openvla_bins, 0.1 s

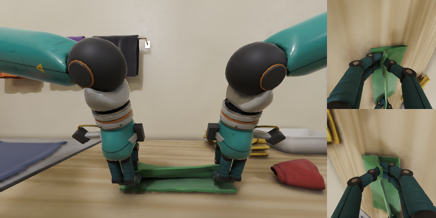R 131 143 323, 2 84 54, -10 53 -84, 0, tips 0 -8 146, 12 4 147, -12 4 147. L -68 142 312, 8 85 52, 6 -53 85, 0, tips 0 10 147, 12 -6 148, -12 -7 147. Base. Head 6 0. Camera 956, 0 -100 0

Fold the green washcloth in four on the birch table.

128 128 128 128 128 128 24 128 124 129 128 132 129 128 132 129 128 128 128 128 128 128 24 128 132 129 128 124 128 128 125 128 128 128 128 128 128
